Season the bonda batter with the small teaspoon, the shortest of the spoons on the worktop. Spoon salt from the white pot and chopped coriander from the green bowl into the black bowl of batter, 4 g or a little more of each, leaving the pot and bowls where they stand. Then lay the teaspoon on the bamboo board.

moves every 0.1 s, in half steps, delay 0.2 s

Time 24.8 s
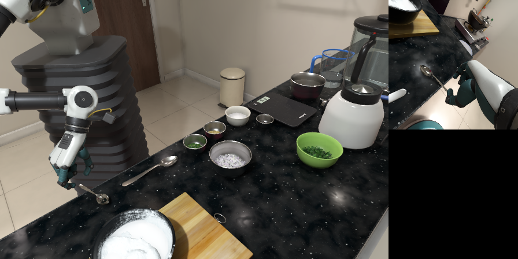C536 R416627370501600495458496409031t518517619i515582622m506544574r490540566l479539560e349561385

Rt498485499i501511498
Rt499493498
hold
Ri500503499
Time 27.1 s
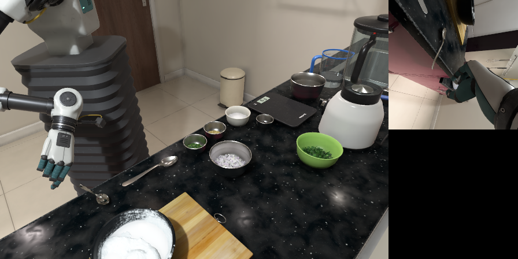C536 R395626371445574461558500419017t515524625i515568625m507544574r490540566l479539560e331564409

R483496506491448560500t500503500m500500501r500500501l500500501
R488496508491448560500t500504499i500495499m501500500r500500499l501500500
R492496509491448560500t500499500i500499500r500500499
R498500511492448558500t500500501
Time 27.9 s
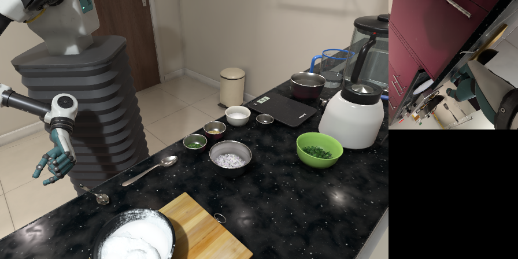C536 R391625372455518412579555471009t515530625i515563626m506543574r490540566l479539559e325564425

R519518520495444555500
R524522525494444554500
R525528529495442553500
R528530529496444548500
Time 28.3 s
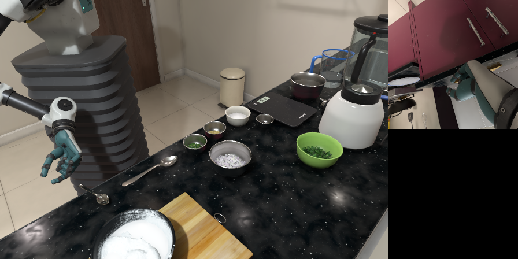C536 R395627375488502401558581494008t515530624i516563625m506544574r490540566l479539559e324563430

R529532527500446544500
R536530520500452535500
R537526513501460528500
R527514506502476515500
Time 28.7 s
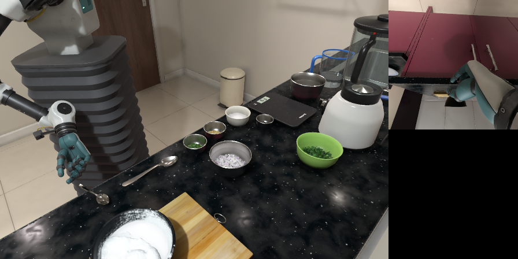C536 R402634381526501403528596509008t515530624i516563625m506544574r490540566l479539559e324563432

hold
hold
R501498501
hold
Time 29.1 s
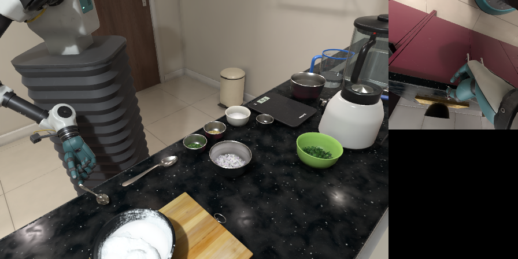C536 R406637382540505408517598513008t515530624i516563625m506544574r490540566l479539559e325564431

R508498494
R516496482
R526496475
R529498475
R529498478
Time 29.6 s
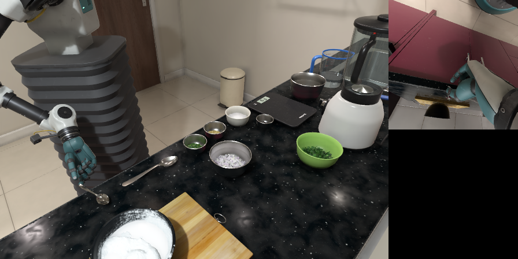C536 R408637380539505408517598513008t515530624i516563625m506544574r490540566l479539559e326565427

R526498483
R521496489
hold
hold
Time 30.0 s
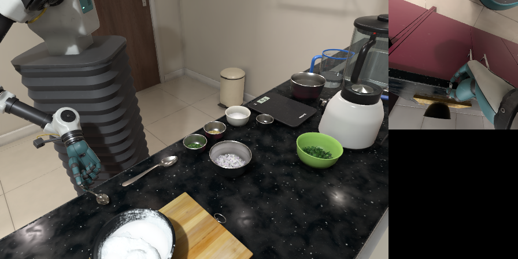C536 R414637375539505408517598513008t515530624i516563625m506544574r490540566l479539559e329568424

hold
hold
R501498501
hold
R500496500
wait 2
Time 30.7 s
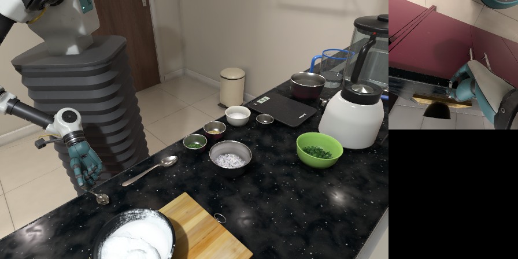C536 R414637375539505408517598513008t515530624i516563625m506544574r490540566l479539559e329568423

hold
R503498503t500505500i500495500
hold
Rt500505500i501495500
Rt500504500i501495500
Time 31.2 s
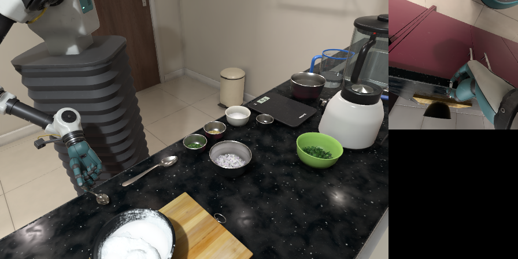C536 R414637375539505408517598513005t515533624i516561626m506544574r490540566l479539559e329568423

Rt500504500i501495500
Rt499504500i500495500
Rt500504500i500495500
Rt500502500i500498500
